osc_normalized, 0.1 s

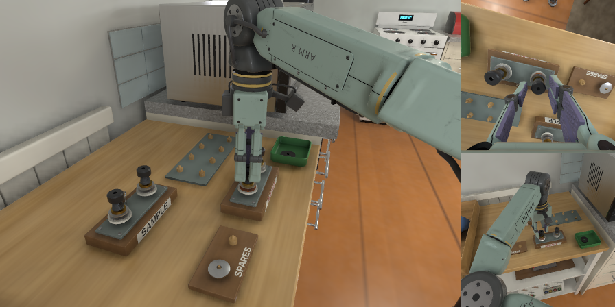R 706 79 88, 0 0 -100, -15 99 0, 40. Camera 620 544 369, 22 -85 -48, -97 -26 1

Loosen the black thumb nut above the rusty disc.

[0.000, 0.000, 0.003, 0.000, 0.000, 0.000, 0.77]
